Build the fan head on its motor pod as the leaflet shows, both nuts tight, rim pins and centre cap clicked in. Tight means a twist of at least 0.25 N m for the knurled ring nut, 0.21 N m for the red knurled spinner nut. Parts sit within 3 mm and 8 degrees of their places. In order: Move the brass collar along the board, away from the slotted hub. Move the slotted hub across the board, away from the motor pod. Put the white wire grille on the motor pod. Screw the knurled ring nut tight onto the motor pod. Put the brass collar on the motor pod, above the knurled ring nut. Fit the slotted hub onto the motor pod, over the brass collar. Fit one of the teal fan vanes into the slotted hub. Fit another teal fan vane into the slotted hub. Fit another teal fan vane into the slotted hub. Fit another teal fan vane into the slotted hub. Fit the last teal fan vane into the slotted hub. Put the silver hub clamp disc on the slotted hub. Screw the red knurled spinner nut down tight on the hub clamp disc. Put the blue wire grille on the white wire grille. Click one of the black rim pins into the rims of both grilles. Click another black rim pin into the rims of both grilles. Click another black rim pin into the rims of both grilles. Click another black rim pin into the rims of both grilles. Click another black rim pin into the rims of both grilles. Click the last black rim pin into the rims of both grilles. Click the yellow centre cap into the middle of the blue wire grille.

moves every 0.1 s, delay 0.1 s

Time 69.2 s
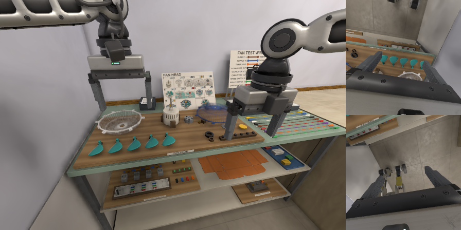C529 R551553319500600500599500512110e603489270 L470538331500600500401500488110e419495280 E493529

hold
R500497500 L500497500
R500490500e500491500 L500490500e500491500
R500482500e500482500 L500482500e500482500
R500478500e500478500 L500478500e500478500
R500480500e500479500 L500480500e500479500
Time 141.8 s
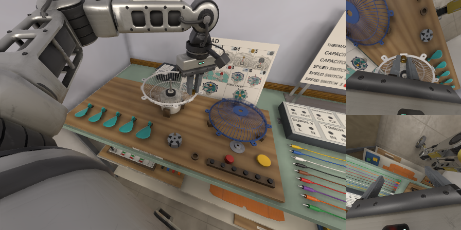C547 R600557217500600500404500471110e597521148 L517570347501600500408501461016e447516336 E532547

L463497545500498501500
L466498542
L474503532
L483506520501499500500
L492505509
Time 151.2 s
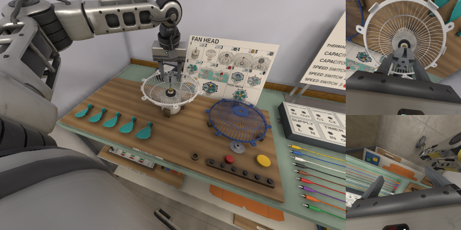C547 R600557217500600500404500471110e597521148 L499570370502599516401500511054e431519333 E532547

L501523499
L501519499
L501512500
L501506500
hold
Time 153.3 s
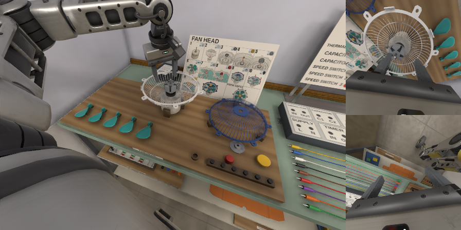C547 R600557217500600500404500471110e597521148 L493566360504598520412513453061e421518329 E532547

L490506488500468492500
L490506488500468492500
L490505488500468492500
L490505489500468491500
L490506489499468491500
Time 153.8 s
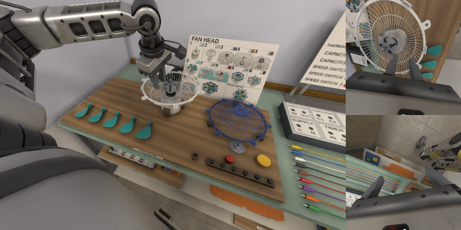C547 R600557217500600500404500471110e597521148 L489569354506597523451523416030e415521326 E532547

L490506488499468491500
L491505488499468491500
L490505488499468490500
L490505488499468490500
L490505488499469490500
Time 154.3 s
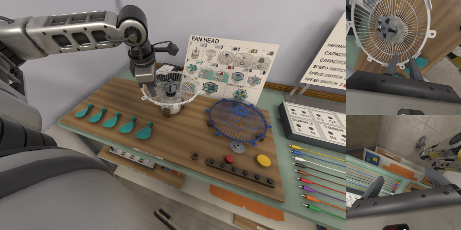C547 R600557217500600500404500471110e597521148 L483572348509596526511525404030e408524321 E532547

L490505489499469490500
L490505489498468490500
L490506488498468489500
L491506488498469489500
L491507488498469489500
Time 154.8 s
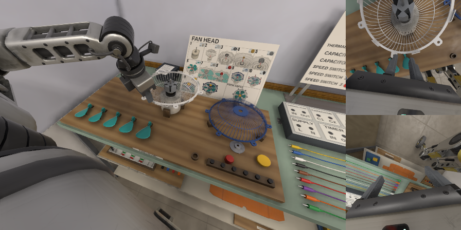C547 R600557217500600500404500471110e597521148 L478575342511595529566515427030e401527314 E532547

L490510489498469489500
L492520492498476491500
L497535497499487495500
L501544503499495498500
L504544509
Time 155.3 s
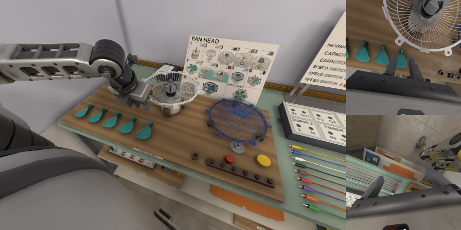C547 R600557217500600500404500471110e597521148 L474584337513594532593500463030e396530309 E532547

L504538511
L504531510e510501513
L503521507e508500510
L501509504e504500504
Le501500501
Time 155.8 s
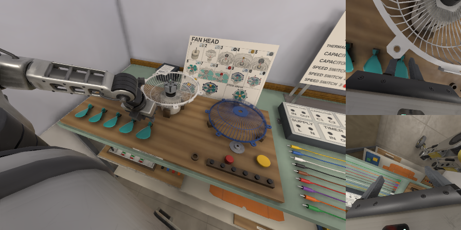C547 R600558217500600500404500471110e597521147 L476603342513594531594499465030e400531314 E532547

hold
hold
hold
L501507502500501501500
L501514505
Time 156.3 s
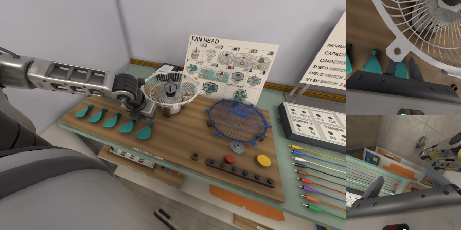C547 R600557217500600500404500471110e597521148 L476603342513594532593499465030e400531314 E532547

L502516506
L502514505
L501508503
hold
hold
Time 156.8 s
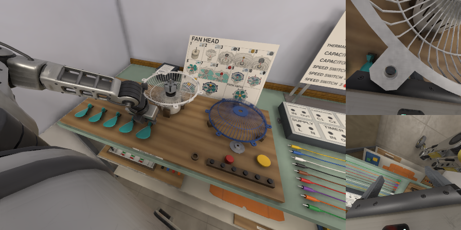C547 R600557217500600500404500471110e597521148 L477610345512594531593500464030e403532317 E532547

L500500499500500500470
hold
L500500500
hold
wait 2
L500495500
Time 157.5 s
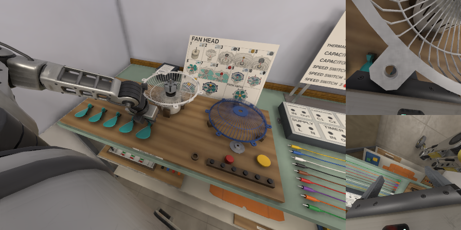C547 R600557217500600500404500471110e597521148 L476610345512594531593500464010e403532317 E532547

L500488499
L498480496
L497473493
L496467489
L495462488
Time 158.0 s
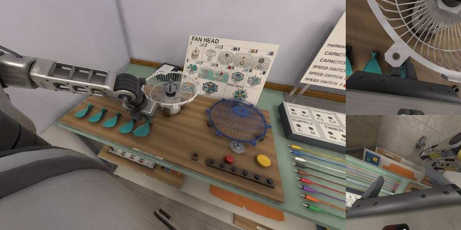C547 R600557217500600500404500471110e597521148 L476602343512594531593500464010e400531314 E532547

L495460488
L496459490499500500500
L502456498499499500500
L509455509499496500500
L521464525500492501500
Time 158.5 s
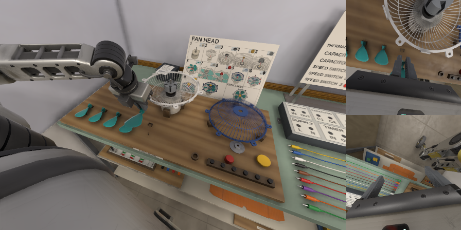C547 R600557217500600500404500471110e597521148 L474580338513594531593499464010e396529309 E532547

L532476538500489501500e539480538
L538483544500487500500e546477537
L537485544501486500500e546482531
L534493540502487500500e543489525
L530503536502489500500
